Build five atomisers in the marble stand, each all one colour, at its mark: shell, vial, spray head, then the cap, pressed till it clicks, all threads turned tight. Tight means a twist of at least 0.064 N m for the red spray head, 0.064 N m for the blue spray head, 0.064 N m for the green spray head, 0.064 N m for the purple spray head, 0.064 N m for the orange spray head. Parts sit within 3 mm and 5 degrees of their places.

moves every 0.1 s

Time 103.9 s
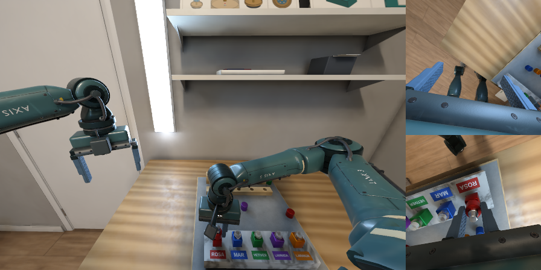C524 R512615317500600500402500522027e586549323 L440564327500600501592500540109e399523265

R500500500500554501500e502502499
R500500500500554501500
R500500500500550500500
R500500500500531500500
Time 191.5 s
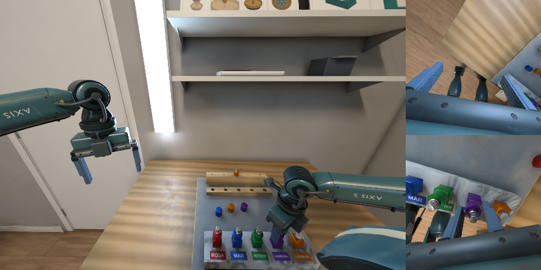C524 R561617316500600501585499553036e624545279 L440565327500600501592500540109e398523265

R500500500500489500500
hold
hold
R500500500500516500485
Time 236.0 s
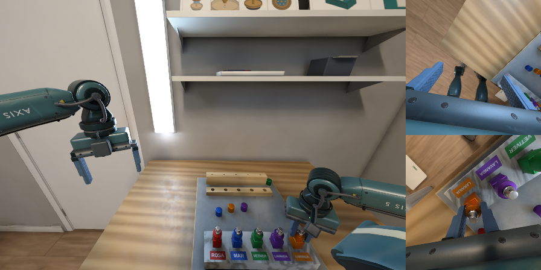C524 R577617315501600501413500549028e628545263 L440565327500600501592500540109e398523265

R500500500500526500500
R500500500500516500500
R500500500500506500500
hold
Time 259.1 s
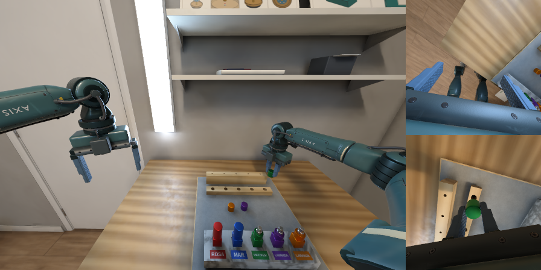C524 R580605374500600501548501412027e610549304 L440564327500600501592500540109e399523265

R473494456499477501500
R473496456499477501500
R474497456499477500500
R474498456499477500500
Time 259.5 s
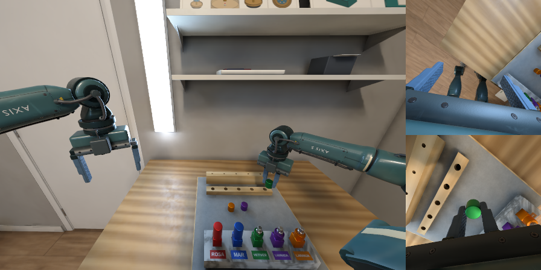C524 R568603354500600501575501434027e616549296 L440564327500600501592500540109e399523265

R473499455499477500500
R473499456499477500500
R473499456499477501500
R473500456499477501500
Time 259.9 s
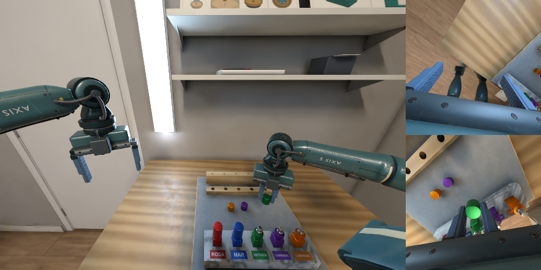C524 R556602335500600501593500464027e618549292 L440564327500600501592500540109e399523265

R474500458500478500500
R477500463500481500500
R482500471499485500500
R488501480499489500500
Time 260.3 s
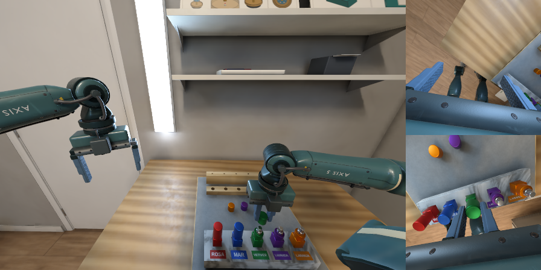C524 R546602319500600501600500493027e617549295 L440564327500600501592500540109e399523265

R494501489
hold
hold
hold
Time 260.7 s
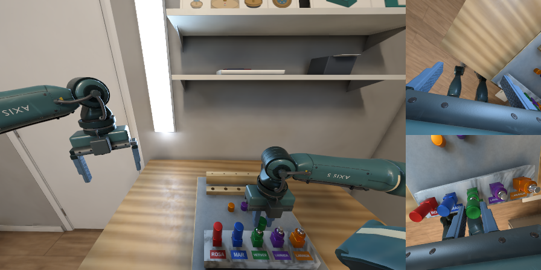C524 R545602316500600501600500497027e617549295 L440564327500600501592500540109e399523265

R500503500
R500506500
R500509500
R500512500
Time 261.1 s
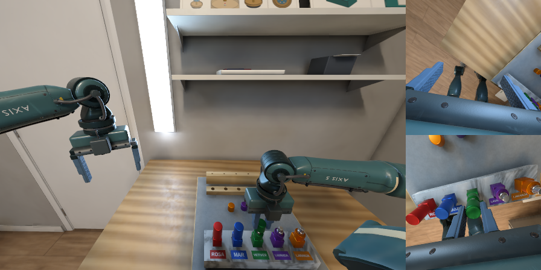C524 R545606316500600501600500497027e617549295 L440564327500600501592500540109e399523265

R500511500
R499509501
R500507500
R500506500
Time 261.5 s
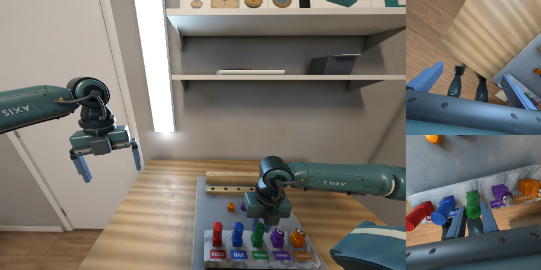C524 R545609316500600501600500497027e616550296 L440564327500600501592500540109e399523265

R500505500
R500507500
R500509500
R500511500
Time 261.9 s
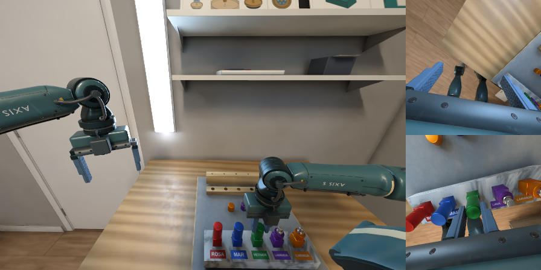C524 R545610317501600501600500497027e616550296 L440564327500600501592500540109e399523265

hold
hold
R500506500
R500503500
R500502499
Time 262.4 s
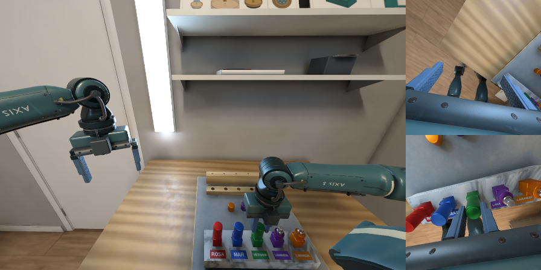C524 R545610316500600501600500497027e616550296 L440564327500600501592500540109e399523265

hold
hold
hold
R500500500500500500500
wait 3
R500500500500500500515
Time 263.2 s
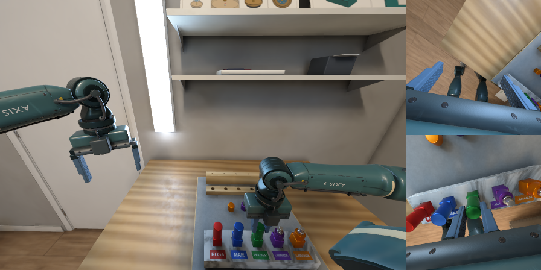C524 R545610316500600502600500497027e616550296 L440564327500600501592500540109e399523265

hold
hold
hold
hold
